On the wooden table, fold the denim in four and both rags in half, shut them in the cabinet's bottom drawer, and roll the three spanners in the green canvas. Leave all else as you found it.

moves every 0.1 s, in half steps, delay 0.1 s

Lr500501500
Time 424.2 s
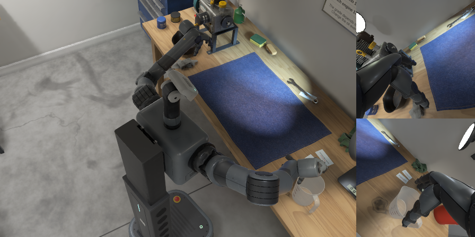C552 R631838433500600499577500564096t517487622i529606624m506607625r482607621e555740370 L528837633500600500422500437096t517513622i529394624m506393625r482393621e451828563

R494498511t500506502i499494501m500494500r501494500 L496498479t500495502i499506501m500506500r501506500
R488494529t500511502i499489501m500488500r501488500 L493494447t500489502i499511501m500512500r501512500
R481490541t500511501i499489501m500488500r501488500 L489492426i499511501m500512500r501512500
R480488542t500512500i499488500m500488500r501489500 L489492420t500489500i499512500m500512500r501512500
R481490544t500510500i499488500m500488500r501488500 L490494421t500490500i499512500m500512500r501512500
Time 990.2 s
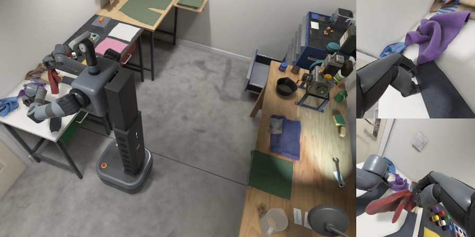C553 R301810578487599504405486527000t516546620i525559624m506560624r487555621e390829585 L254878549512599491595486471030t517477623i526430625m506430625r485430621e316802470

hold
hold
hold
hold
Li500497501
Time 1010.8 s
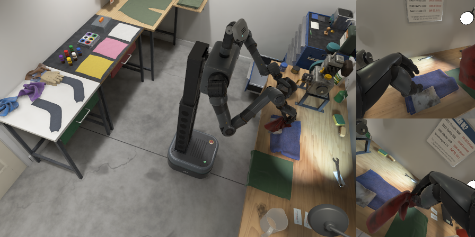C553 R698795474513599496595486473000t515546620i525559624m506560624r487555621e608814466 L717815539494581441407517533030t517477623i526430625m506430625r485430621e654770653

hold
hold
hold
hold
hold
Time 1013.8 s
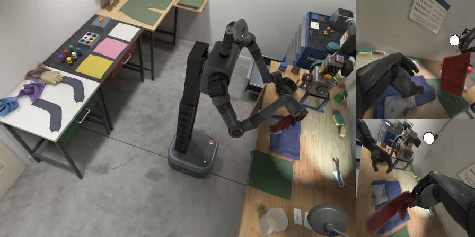C553 R712792475512599506587486547000t515546620i525559624m506560624r487555621e619805458 L721822528472548417407508536040t517482623i526425625m506425625r485425621e662775646

R514496500500478498500 L505508489489502508500
R514498502500478498500 L505508489489502508500
R514498502500478500500 L505508489489502506500
R512496502500478500500 L505508491489502506500
R512496502500478500500 L505508491489502508500
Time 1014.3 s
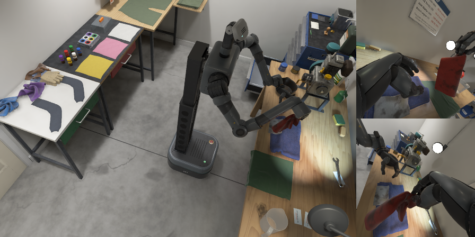C553 R716791476511599509574486566000t515546620i525559624m506560624r487555621e624800456 L722824525467535412407506537040t517482623i526425625m506425625r485425621e667774642

R514496500500478500500 L503508490489502508500
R514496500500478500500 L503508490489502506500
R512498502500478500500 L505508489489502508500
R512498502500478500500 L505508489489502508500
R514496502502478500500 L503510490489502506500
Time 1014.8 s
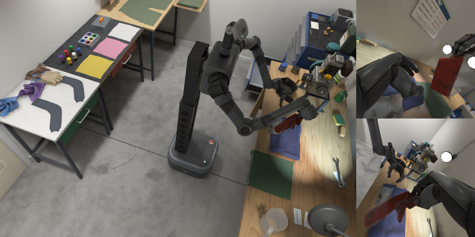C553 R719791476509599511560486578000t515546620i525559624m506560624r487555621e629795455 L723826522464525410408503538040t517482623i526425625m506425625r485425621e670776638

R514496502502478498500 L503510490489502506500
R514496502500478498500 L503508490489502508500
R512496502500478500500 L505508489489502508500
R512496502500478500500 L505508489489502508500
R514498502500478500500 L503510490489502508500
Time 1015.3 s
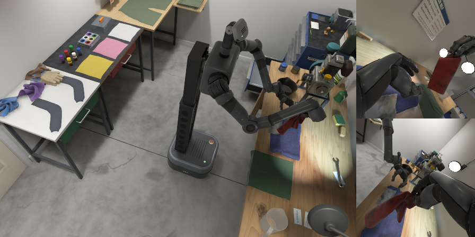C553 R723790477506599513543486589000t515546620i525559624m506560624r487555621e635787455 L724828519460513409408502540040t517482623i526425625m506425625r485425621e673779633

R514496502500478500500 L505508489487502508500
R515496504500478500500 L504508487487502506500
R512496502500478500500 L503508490489502506500
R506498501
L500502498
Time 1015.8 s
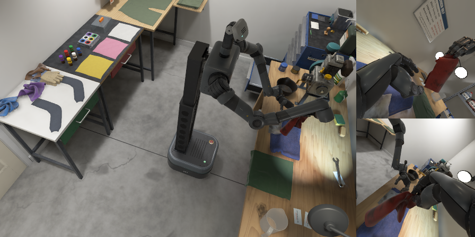C553 R727789477503599514524486596000t515546620i525559624m506560624r487555621e642778457 L725830516458500409409500542040t517482623i526425625m506425625r485425621e675783626

R498500500
hold
hold
hold
R500500500500498500500
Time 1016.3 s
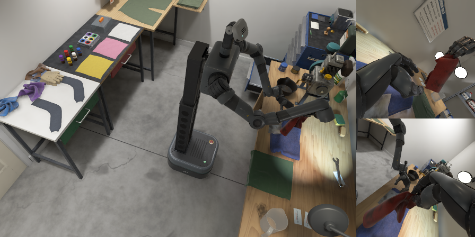C553 R727789477503599514524486596000t515546620i525559624m506560624r487555621e642777457 L725830516458500409409500542040t517482623i526425625m506425625r485425621e675784626

hold
hold
hold
hold
hold
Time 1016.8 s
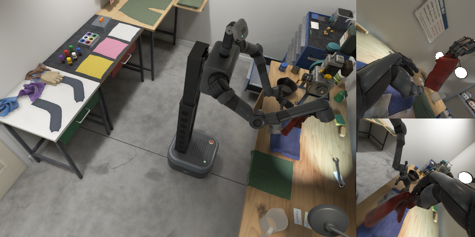C553 R727789477503599514523486596000t515546620i525559624m506560624r487555621e643777457 L725830516458500409409500542040t517482623i526425625m506425625r485425621e675784626

hold
hold
hold
hold
hold
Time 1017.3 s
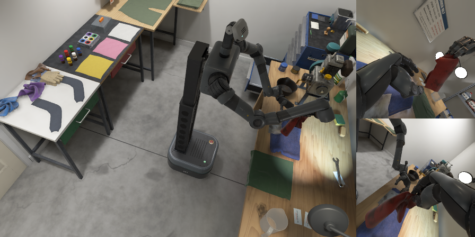C553 R727789477503599514523486596000t515546620i525559624m506560624r487555621e643777457 L725830516458500409409500542040t517482623i526425625m506425625r485425621e675784626

hold
hold
hold
hold
hold
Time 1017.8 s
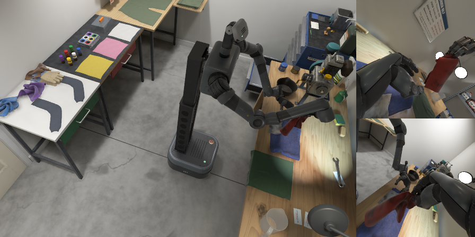C553 R727789477503599514523486596000t515546620i525559624m506560624r487555621e643777457 L725830516458500409409500542040t517482623i526425625m506425625r485425621e675784626

hold
hold
hold
hold
hold
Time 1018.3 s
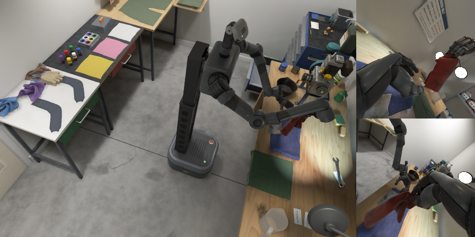C553 R727789477503599514523486596000t515546620i525559624m506560624r487555621e643777457 L725830516458500409409500542040t517482623i526425625m506425625r485425621e675784626

hold
hold
hold
hold
L502502484500508500500t500505500i501495500m500495499r500495500
L505504467502516500500t500511500i501489500m500489499r499489500
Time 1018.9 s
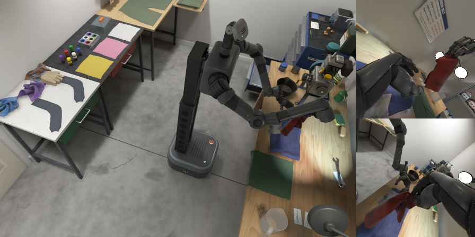C553 R727789477503599514523486596000t515546620i525559624m506560624r487555621e643777457 L725830516458500409409500542040t517482623i526425625m506425625r485425621e675784626

L506504459502518500500t500514500i501486500m500485500r499486500
L506506459502518500500i501489500m500489500
L505506461502518498500
L505506461502516498500
L505506461502516498500
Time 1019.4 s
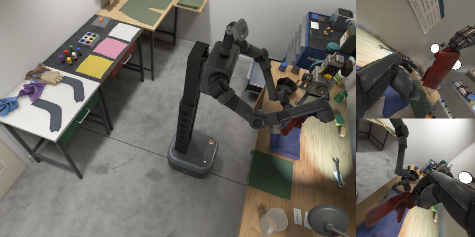C553 R727789477503599514523486596000t515546620i525559624m506560624r487555621e643777457 L726832505443502418418500557069t517496623i527410625m506410624r484410621e682783612

L507506461504518499500
L507506461504518499500
L506506459502516498500
L505508461502516498500
L503506463502516500500
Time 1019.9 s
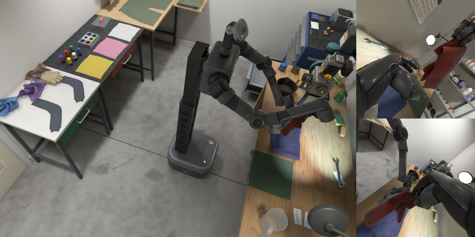C553 R727789477503599514523486596000t515546620i525559624m506560624r487555621e643777457 L727834494429504430430500571070t517496623i527410625m506410624r484410621e683786588

L493500467502510500500
L482494472e508488497
L479494483e519478523
L477496483
L477496481
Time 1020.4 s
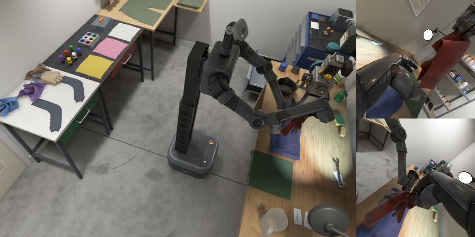C553 R727789477503599514523486596000t515546620i525559624m506560624r487555621e643777457 L723833487426505433433499574070t517496623i527410625m506410624r484410621e683786582

L477494479
L477494477
L479496479
L488498490
hold
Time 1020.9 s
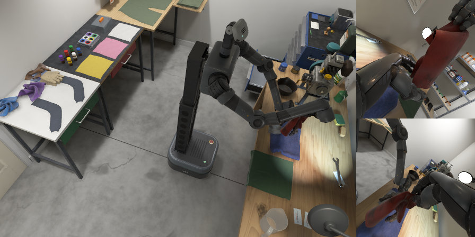C553 R727789477503599514523486596000t515546620i525559624m506560624r487555621e643777457 L717832482426505433433499574070t517496623i527410625m506410624r484410621e684784585

hold
L498500500
hold
hold
hold
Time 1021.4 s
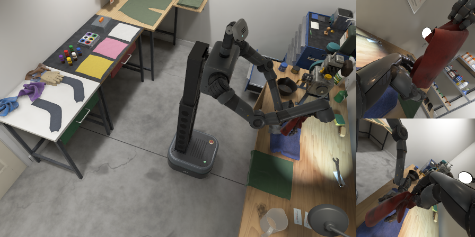C553 R727789477503599514523486596000t515546620i525559624m506560624r487555621e643777457 L717832482426505433433499574070t517496623i527410625m506410624r484410621e685784585

hold
hold
hold
hold
hold
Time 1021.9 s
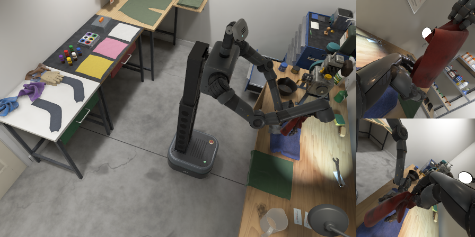C553 R727789477503599514523486596000t515546620i525559624m506560624r487555621e643777457 L717832482426505433433499574070t517496623i527410625m506410624r484410621e684784585

hold
hold
hold
hold
hold
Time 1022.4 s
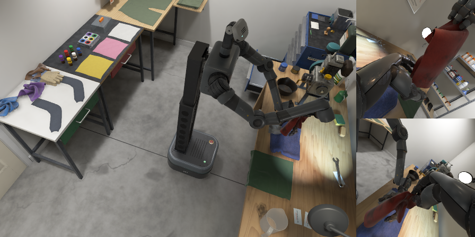C553 R727789477503599514523486596000t515546620i525559624m506560624r487555621e643777457 L717832482426505433433499574070t517496623i527410625m506410624r484410621e684784585

hold
hold
hold
L505500495500500498500t500494500i500503500m500503500r500504500
L509500493t500489500i499508500m500509500r501509500
L505500493t500487500i499511500m500512500r501512500
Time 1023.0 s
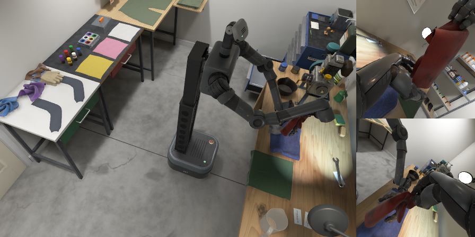C553 R727789477503599514523486596000t515546620i525559624m506560624r487555621e643777457 L718832481426506433433500574066t517494623i527412625m506411624r484412621e684785583

Lt500495500i499511500m500511500r501510500
Lt500497500i500505500m500505500r500505500
Lt500502500i500501500m500500501r500503500
Lt501493500i500504500m500501500
Lt500499500i500502500m500502500
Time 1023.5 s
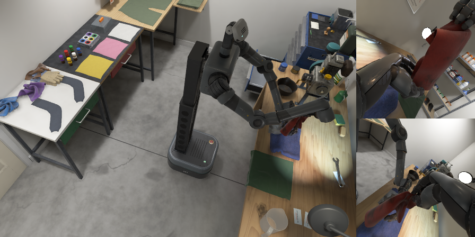C553 R727789477503599514523486596000t515546620i525559624m506560624r487555621e643777457 L718832480426506433433500574046t517485623i526422625m506422625r485423621e684785583

Lt500495499i500504499m500503499
Lt500501500i500501500m500501500
Lt500496500i500505500m500505500r500505500
hold
Li500504500m500505500r500505500
